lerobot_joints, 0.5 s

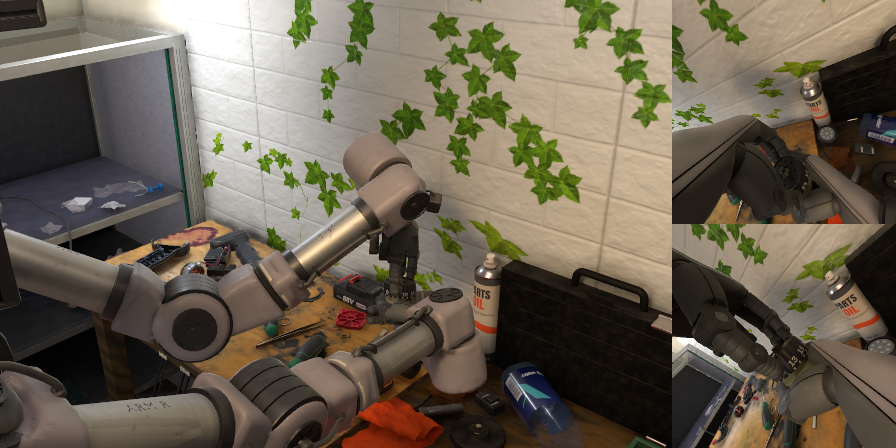R joints 53 -18 35 66 -66 7, 621 176 853, -46 87 -15, 88 44 -16, 3, tips 28 65 99, 26 108 122, 5 57 121, -11 54 122, -40 102 103. L joints 52 -20 65 -32 -101 45, 655 142 905, -14 -15 -98, -73 -65 20, 44, tips 15 -18 124, 23 -77 125, 5 -77 125, -11 -40 63, -27 -38 57. Torso joints 328. Base. Camera 98 -654 1462, 44 79 -43, 86 -50 -3
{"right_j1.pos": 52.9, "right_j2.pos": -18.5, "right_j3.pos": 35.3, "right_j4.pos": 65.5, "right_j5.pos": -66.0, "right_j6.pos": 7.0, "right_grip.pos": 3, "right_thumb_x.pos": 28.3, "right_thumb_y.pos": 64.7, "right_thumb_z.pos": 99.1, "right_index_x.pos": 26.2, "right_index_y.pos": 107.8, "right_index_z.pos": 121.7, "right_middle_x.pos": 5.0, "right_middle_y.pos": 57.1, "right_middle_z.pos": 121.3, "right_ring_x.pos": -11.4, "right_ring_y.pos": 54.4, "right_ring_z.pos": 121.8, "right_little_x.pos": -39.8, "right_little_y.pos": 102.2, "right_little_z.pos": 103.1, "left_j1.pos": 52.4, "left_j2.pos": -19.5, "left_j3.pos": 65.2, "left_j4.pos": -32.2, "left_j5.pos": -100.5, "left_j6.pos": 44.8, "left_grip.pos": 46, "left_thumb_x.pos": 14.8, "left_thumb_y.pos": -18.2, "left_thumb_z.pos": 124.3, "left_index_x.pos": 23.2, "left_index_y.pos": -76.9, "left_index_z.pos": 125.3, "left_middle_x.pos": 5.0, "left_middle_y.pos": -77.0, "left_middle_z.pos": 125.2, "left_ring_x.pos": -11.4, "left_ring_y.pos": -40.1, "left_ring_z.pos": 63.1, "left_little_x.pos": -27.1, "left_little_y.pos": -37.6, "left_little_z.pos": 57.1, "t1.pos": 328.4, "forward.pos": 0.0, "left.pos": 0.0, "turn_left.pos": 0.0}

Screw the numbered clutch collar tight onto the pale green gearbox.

{"right_j1.pos": 53.1, "right_j2.pos": -18.5, "right_j3.pos": 34.9, "right_j4.pos": 65.4, "right_j5.pos": -65.9, "right_j6.pos": 6.8, "right_grip.pos": 0, "right_thumb_x.pos": 28.6, "right_thumb_y.pos": 83.8, "right_thumb_z.pos": 73.7, "right_index_x.pos": 26.1, "right_index_y.pos": 107.8, "right_index_z.pos": 121.7, "right_middle_x.pos": 5.0, "right_middle_y.pos": 49.7, "right_middle_z.pos": 118.7, "right_ring_x.pos": -11.4, "right_ring_y.pos": 54.3, "right_ring_z.pos": 121.8, "right_little_x.pos": -39.7, "right_little_y.pos": 101.7, "right_little_z.pos": 103.7, "left_j1.pos": 48.2, "left_j2.pos": -8.3, "left_j3.pos": 80.5, "left_j4.pos": 11.0, "left_j5.pos": -98.8, "left_j6.pos": -6.7, "left_grip.pos": 30, "left_thumb_x.pos": 18.9, "left_thumb_y.pos": -59.9, "left_thumb_z.pos": 108.3, "left_index_x.pos": 21.2, "left_index_y.pos": -51.9, "left_index_z.pos": 119.3, "left_middle_x.pos": 5.0, "left_middle_y.pos": -53.2, "left_middle_z.pos": 117.4, "left_ring_x.pos": -11.4, "left_ring_y.pos": -40.1, "left_ring_z.pos": 58.2, "left_little_x.pos": -27.1, "left_little_y.pos": -37.6, "left_little_z.pos": 54.3, "t1.pos": 328.5, "forward.pos": 0.0, "left.pos": 0.0, "turn_left.pos": 0.0}
